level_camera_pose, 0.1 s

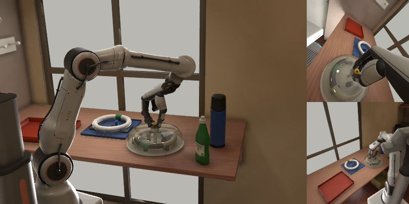R -13 563 1417, 0 100 0, -81 0 58, 16, tips 21 46 176, 34 82 178, 9 84 178, -14 61 80, -31 60 73. Base. Camera 1433, -1 31 95, 100 3 0
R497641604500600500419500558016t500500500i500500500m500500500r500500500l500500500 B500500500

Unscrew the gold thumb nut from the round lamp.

R497640604499600500419500559002t500505499i499497499m500497499l501500500
